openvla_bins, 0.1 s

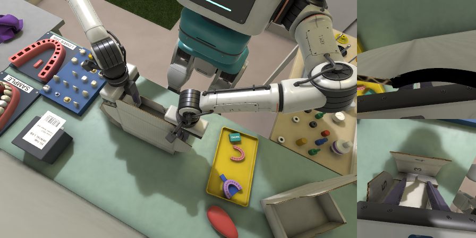R -170 -40 713, 2 46 89, 43 -80 41, 60. L 14 68 739, -7 41 91, -90 -42 12, 13. Camera 1541, 9 -40 -91

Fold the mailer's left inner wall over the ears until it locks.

128 128 128 128 128 128 118 127 129 130 128 128 128 26
